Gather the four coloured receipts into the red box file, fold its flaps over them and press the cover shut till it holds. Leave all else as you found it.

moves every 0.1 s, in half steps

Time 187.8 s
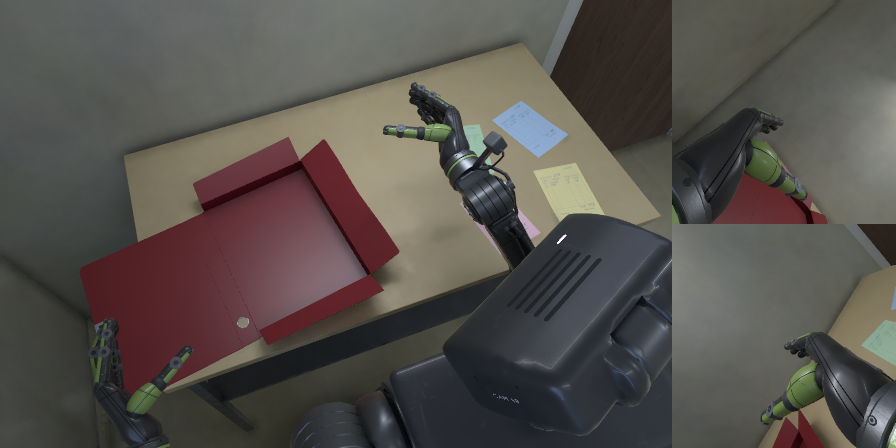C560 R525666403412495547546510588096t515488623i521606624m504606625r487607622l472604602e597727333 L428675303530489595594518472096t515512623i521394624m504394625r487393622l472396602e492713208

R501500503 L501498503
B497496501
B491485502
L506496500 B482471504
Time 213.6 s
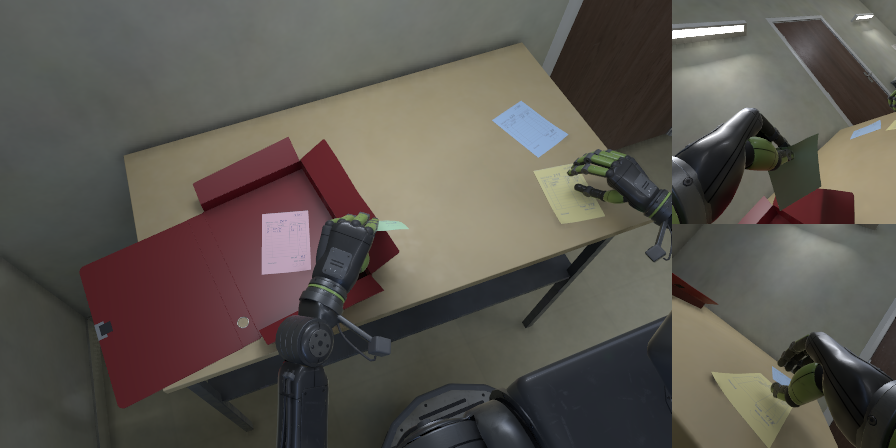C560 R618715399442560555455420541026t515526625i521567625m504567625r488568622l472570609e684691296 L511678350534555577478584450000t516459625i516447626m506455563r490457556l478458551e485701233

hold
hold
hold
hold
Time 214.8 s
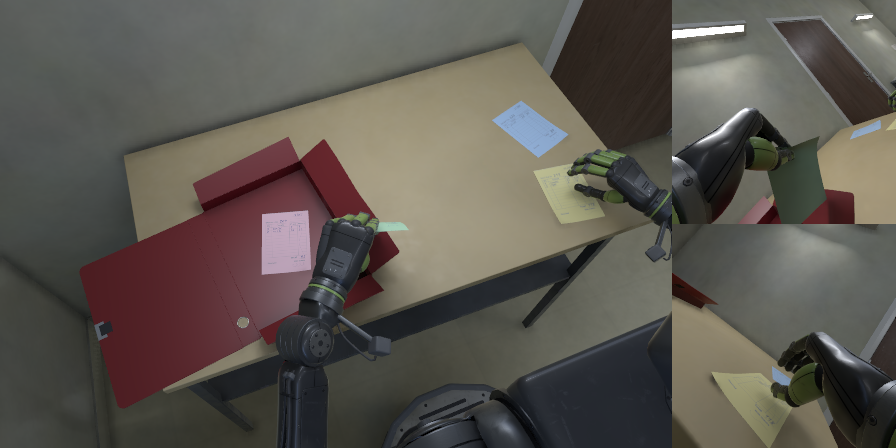C560 R618715399442560555455420541026t515526625i521567625m504567625r488568622l472570609e684691296 L511678350533555577478584450000t516459625i516448626m506455563r490457556l478458551e485701234

hold
hold
hold
hold
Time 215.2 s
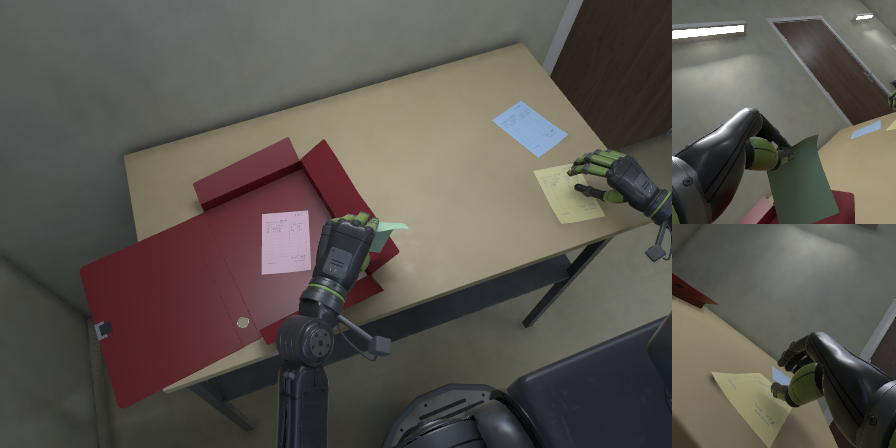C560 R618715399442560555455420541026t515526625i521567625m504567625r488568622l472570609e684691296 L511678351533555577478584450000t516459625i516447626m506455563r490457556l478458551e485701234

hold
hold
hold
hold
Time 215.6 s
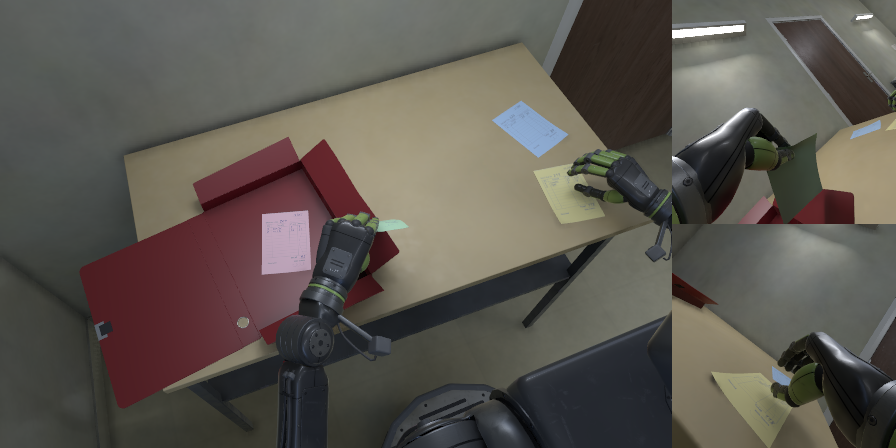C560 R618715399442560555455420541026t515526625i521567625m504567625r488568622l472570609e684691296 L511678351533555577478584450000t516459625i516447626m506455563r490457556l478458551e485701234

hold
hold
hold
hold
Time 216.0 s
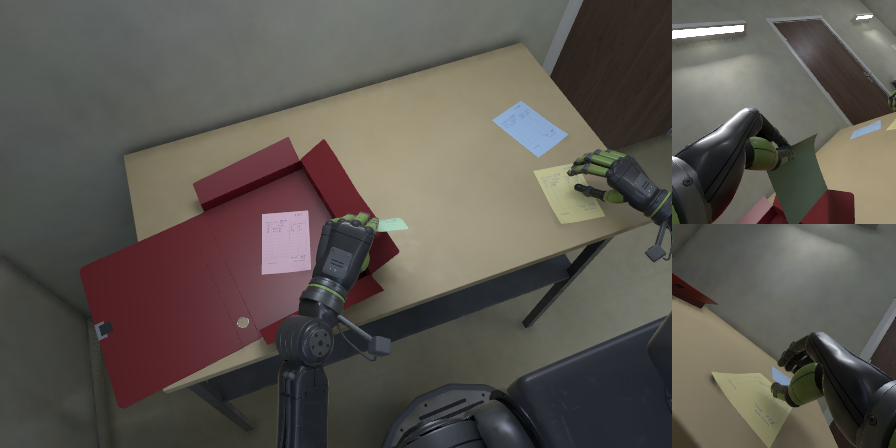C560 R618715399442560555455420541026t515526625i521567625m504567625r488568622l472570609e684691296 L511678350533555577478584450000t516459625i516447626m506455563r490457556l478458551e485701234

hold
hold
hold
hold
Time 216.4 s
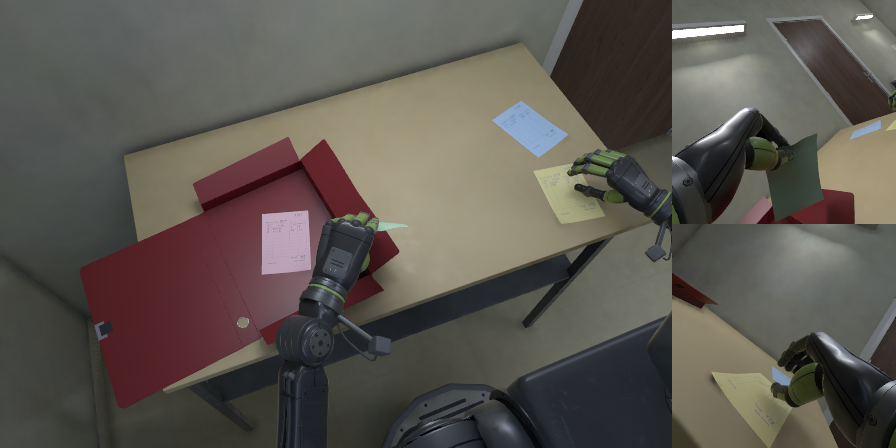C560 R618715399442560555455420541026t515526625i521567625m504567625r488568622l472570609e684691296 L511678351533555577478584450000t516459625i516447626m506455563r490457556l478458551e485701234

hold
hold
hold
hold
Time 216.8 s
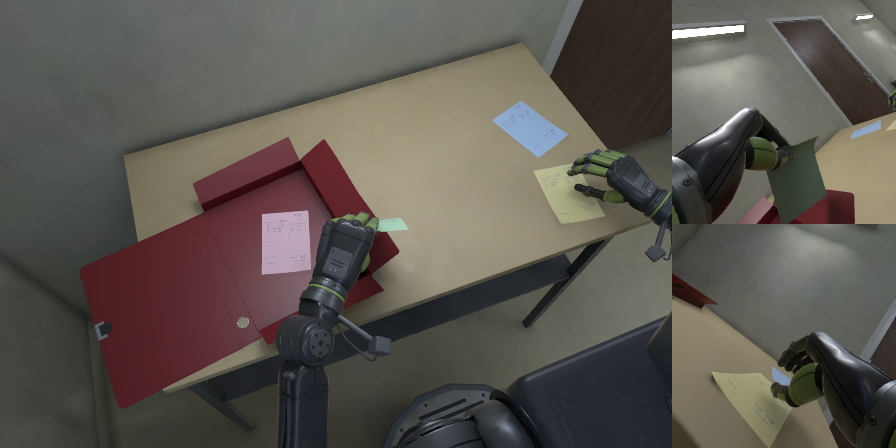C560 R618715399442560555455420541026t515526625i521567625m504567625r488568622l472570609e684691296 L511678351533555577478584450000t516459625i516447626m506455563r490457556l478458551e485701234

hold
hold
hold
Lt500486495
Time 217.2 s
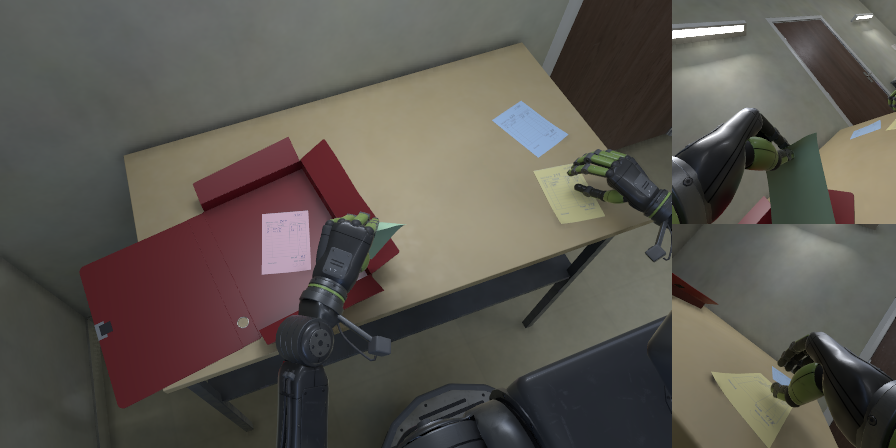C560 R618715399442560555455420541026t515526625i521567625m504567625r488568622l472570609e684691296 L511678351534555577478584450000t516459625i516447626m506455563r490457556l478458551e485701234

hold
hold
hold
hold
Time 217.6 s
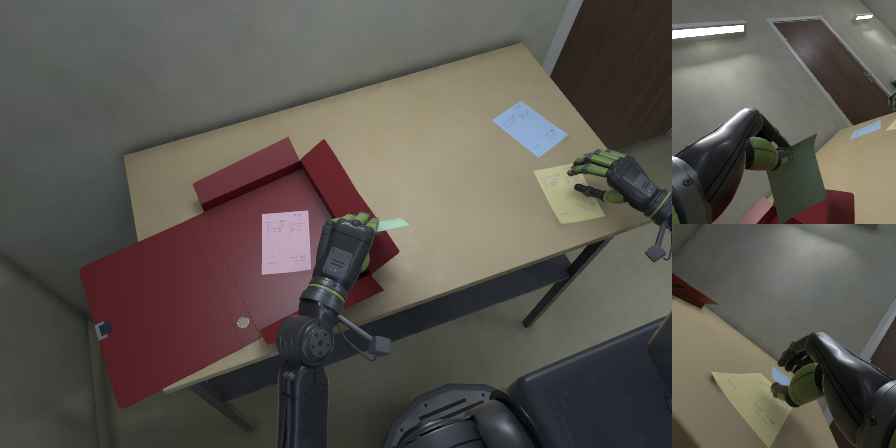C560 R618715399442560555455420541026t515526625i521567625m504567625r488568622l472570609e684691296 L511678351533555577478584450000t516459625i516447626m506455563r490457556l478458551e485701234

hold
hold
hold
hold
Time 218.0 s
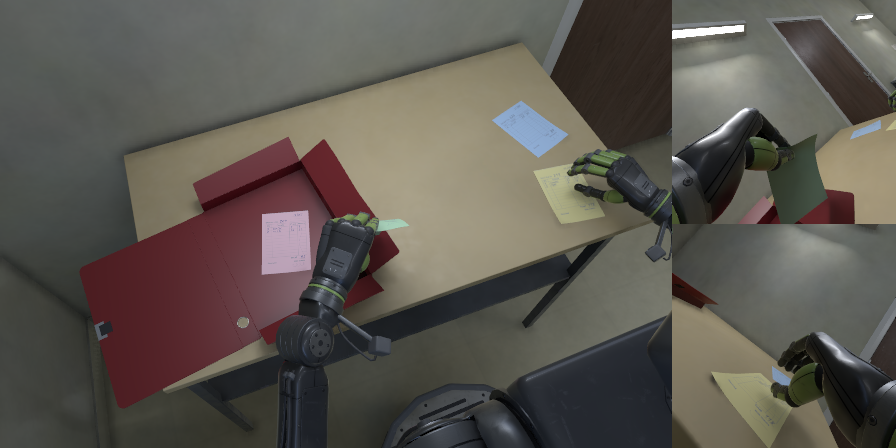C560 R618715399442560555455420541026t515526625i521567625m504567625r488568622l472570609e684691296 L511678351533555577478584450000t516459625i516447626m506455563r490457556l478458551e485701234

hold
hold
hold
hold
